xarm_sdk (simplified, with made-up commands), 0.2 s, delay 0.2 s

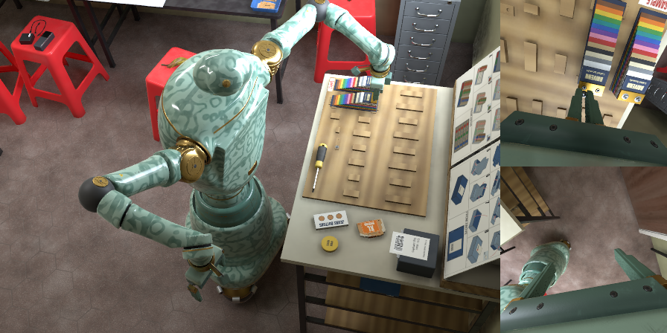R 317 -474 228, 0 0 -100, 0 -100 0, 110. L 407 485 89, 0 0 -100, -29 96 0, 8. Base. Camera 871 -901 1701, -36 45 -82, 85 51 -9
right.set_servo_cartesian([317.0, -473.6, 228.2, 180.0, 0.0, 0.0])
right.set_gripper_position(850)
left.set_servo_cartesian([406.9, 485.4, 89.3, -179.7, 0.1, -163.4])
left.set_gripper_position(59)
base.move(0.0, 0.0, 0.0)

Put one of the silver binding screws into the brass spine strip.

right.set_servo_cartesian([317.1, -473.7, 228.1, 180.0, 0.0, 0.0])
left.set_servo_cartesian([406.5, 485.1, 87.2, -179.9, -0.2, -163.5])
left.set_gripper_position(0)
base.move(0.0, -0.1, 0.0)
